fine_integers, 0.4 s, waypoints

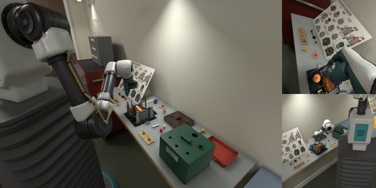R 367 -253 971, 0 9 -100, 99 14 1, 3, tips 16 34 124, 16 59 126, 6 45 63, -10 43 56, -22 42 51. Base. Camera -306 -592 1333, 84 31 -44, 34 -94 -3
36662,-25309,97056,-20195,-23241,-988,255,1580,3439,12410,1559,5898,12586,650,4490,6265,-997,4291,5574,-2169,4159,5101,0,0,0

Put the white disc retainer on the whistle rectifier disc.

36748,-25287,97025,-20194,-23232,-956,0,1684,4679,12012,1792,4555,12111,643,4444,6311,-1038,4250,5614,-2118,4158,5095,-1322,-1391,95
